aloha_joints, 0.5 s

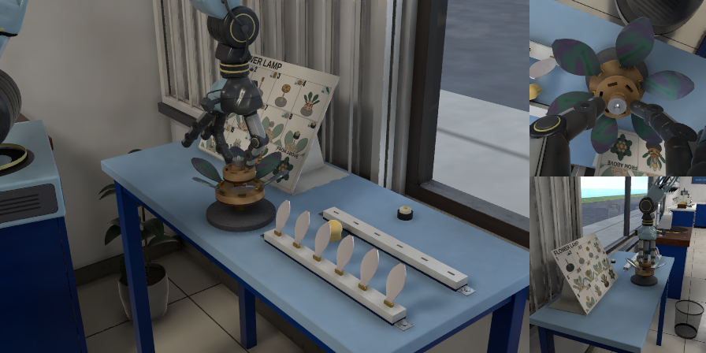R joints 12 19 14 128 -8 34 -111, 547 1 147, -1 0 -100, -48 88 1, 33, tips 0 -29 176, 30 125 157, 0 27 178, -30 124 157. Torso joints 504. Base. Camera 133 -1178 640, 34 85 -40, 92 -38 -3
[0.210, 0.328, 0.239, 2.236, -0.132, 0.597, -1.946, 0.22, 0.000, -0.029, 0.176, 0.030, 0.125, 0.157, 0.000, 0.027, 0.178, -0.030, 0.124, 0.157, 0.504, 0.000, 0.000, 0.000]

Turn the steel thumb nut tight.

[0.363, 0.345, 0.416, 2.237, -0.239, 0.609, -2.704, 0.22, 0.000, -0.029, 0.176, 0.030, 0.124, 0.157, 0.000, 0.026, 0.178, -0.030, 0.125, 0.157, 0.504, 0.000, 0.000, 0.000]
